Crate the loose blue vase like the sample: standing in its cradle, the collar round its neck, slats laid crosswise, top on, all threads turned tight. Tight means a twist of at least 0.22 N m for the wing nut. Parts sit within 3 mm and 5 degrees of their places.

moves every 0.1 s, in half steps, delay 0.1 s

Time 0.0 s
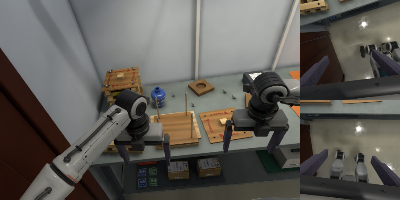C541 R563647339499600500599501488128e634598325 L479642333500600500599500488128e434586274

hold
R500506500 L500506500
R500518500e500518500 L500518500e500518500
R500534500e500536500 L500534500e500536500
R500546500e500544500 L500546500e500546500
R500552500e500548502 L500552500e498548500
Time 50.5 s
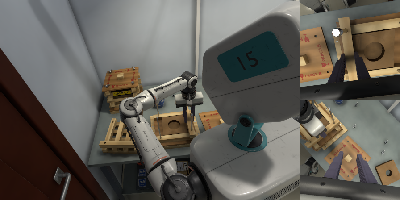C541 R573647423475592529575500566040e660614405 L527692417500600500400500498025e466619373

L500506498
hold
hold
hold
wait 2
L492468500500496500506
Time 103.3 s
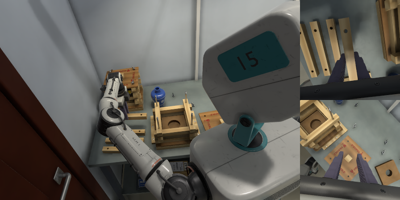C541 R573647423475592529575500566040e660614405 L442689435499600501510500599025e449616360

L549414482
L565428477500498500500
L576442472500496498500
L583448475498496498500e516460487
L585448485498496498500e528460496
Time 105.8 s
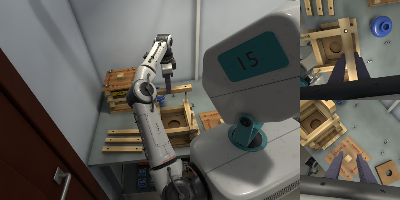C541 R573647423475592529575500566040e660614405 L505653438501600500499500600025e480597368

L502534500
L500554500e487510505
L498566500e484514503
L500568500e485516505
L500556500e489516508
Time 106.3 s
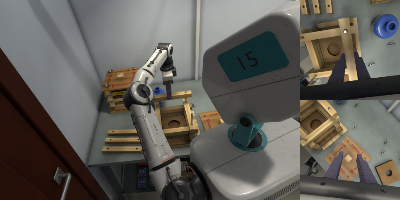C541 R573647423474592529575500566040e660614405 L505665438501600500499500600025e476599368

L500538500500500500511
L500518500
hold
hold
hold
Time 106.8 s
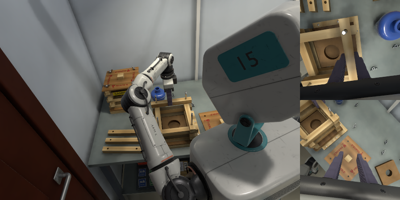C541 R573647423475592529575500566040e660614405 L505674438501600500499500600025e474602369

hold
L500500500
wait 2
L494470499500500500506
L487436497
L474416493
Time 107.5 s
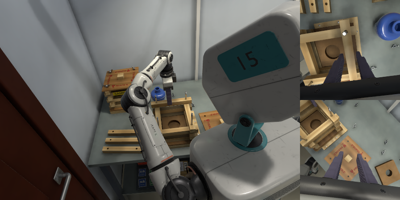C541 R573647423475592529575500566040e660614405 L504669438501600500499500600036e474602369

L457412490500502500500
L434426485498504500500e485476477
L414450481498504500500e470482473
L404480479500504500500e451494469
L400508478500506502500e442504467
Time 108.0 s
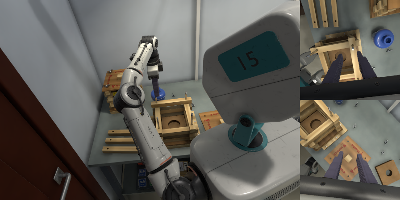C541 R574647423474592529575500566040e660614405 L487650434501600500502500600042e470595363

L406536478500506502500e439514470
L416558480498504500500e441522473
L425574485498504500500e449528478
L434584487e455532481
L438586486500502502500
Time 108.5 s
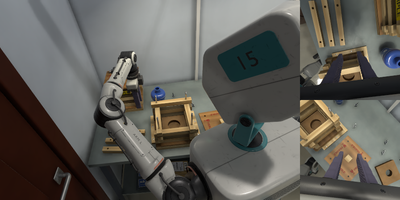C541 R573647423474592529575500566040e660614405 L463664429501600500506500600042e454600355

L440586486500504502500
L440586486500504500500
L438586486500502500500
L438586486500502500500
L442584487500504500500
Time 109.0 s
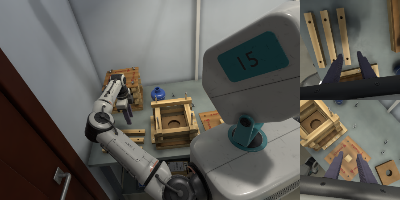C541 R573647423474592529575500566040e660614405 L446689425500600500509500600042e443611351

L453568489
L466548493
L481524496
hold
hold
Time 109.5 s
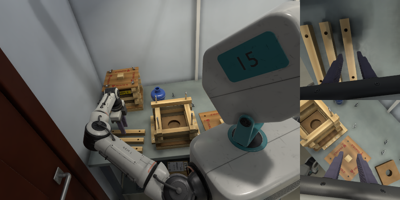C541 R573647423474592529575500566040e660614405 L437702423501600499511501599042e438620349

hold
hold
hold
L498516500
L498532498
L498532498
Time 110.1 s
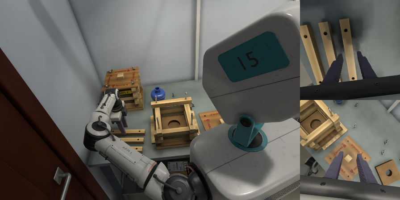C541 R573647423474592529575500566040e660614405 L436705423500600500511500599042e438621349

L498522500
hold
L500502500
L500500500502502502460
L500500498502502500460
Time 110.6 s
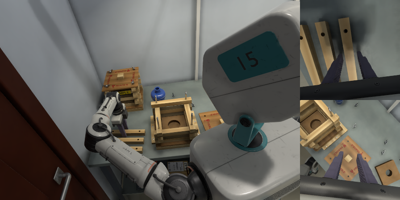C541 R573647423475592529575500566040e660614405 L436709423500600500511500599042e438623350

L500500498500500500460
L500500500500498500470
L500500502
L500500502500500500500
hold
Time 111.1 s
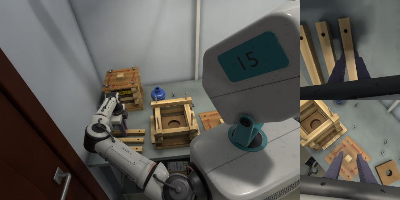C541 R573647423475592529575500566040e660614405 L436709422500600500511500599025e437623349

L500500500
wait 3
L500472500
L504440497
L517418492
L530410488
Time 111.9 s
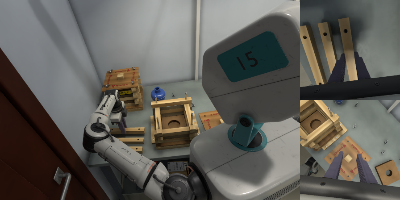C541 R573647423475592529575500566040e660614405 L436702422500600501511499599025e437620348

L536406485498498500500e507452484
L535406483e511450483
L538408484500498498500e511454485
L540410484500498498500
L545414481
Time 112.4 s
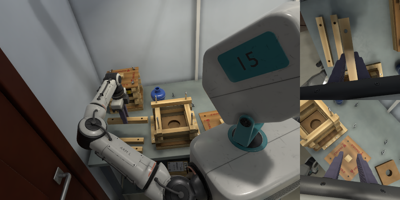C541 R573647423475592529575500566040e660614405 L445677418500600500509500600025e439608343

L552416477500498500500
L558422474498496500500
L564428473498496500500e520460488
L571438469500496498500e520460486
L579450466500496498500e518466486
